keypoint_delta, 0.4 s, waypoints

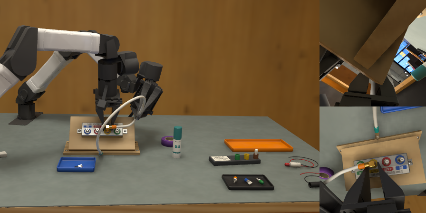R -142 353 1178, -1 98 21, -99 2 -15, 22. L -52 317 1175, -4 7 -100, 90 44 0, 6. Camera 1255, 1 23 97, 100 -5 0

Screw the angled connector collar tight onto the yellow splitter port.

R475505491544480527555503505 L500500500496498500504502500
